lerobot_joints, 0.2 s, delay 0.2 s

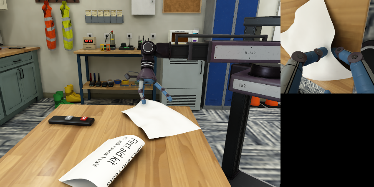R joints 46 63 63 31 -88 123, 539 -326 939, 39 33 -86, -89 -11 -45, 69, tips 0 -8 146, 6 6 146, -96 55 128. Torso joints 670. Camera 1148 289 1260, -65 -69 -31, -73 68 1
{"j1.pos": 46.1, "j2.pos": 63.4, "j3.pos": 62.5, "j4.pos": 30.9, "j5.pos": -88.3, "j6.pos": 122.6, "grip.pos": 48, "thumb_x.pos": 0.0, "thumb_y.pos": -7.9, "thumb_z.pos": 146.3, "index_x.pos": 6.3, "index_y.pos": 6.1, "index_z.pos": 145.7, "middle_x.pos": -95.6, "middle_y.pos": 55.4, "middle_z.pos": 128.4, "t1.pos": 669.8}

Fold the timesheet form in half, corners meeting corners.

{"j1.pos": 45.7, "j2.pos": 63.1, "j3.pos": 62.2, "j4.pos": 29.8, "j5.pos": -88.0, "j6.pos": 123.0, "grip.pos": 38, "thumb_x.pos": 0.0, "thumb_y.pos": -4.2, "thumb_z.pos": 144.5, "index_x.pos": 3.6, "index_y.pos": 2.5, "index_z.pos": 143.5, "middle_x.pos": -96.4, "middle_y.pos": 55.6, "middle_z.pos": 128.4, "t1.pos": 669.8}
